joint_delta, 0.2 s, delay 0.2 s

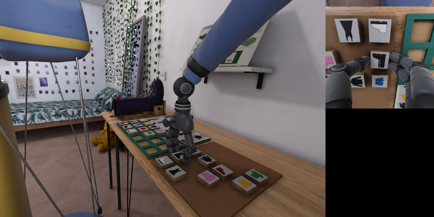R joints 71 66 -119 126 -53 -33 65, 407 -376 772, 1 0 -100, 24 97 0, 52, tips 0 -38 176, 15 37 178, -15 36 178. Torso joints 851. Camera -17 -719 1083, 66 71 -23, 74 -68 4

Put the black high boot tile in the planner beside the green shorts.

R499500500500501499499481t500505500i500496500m500495500
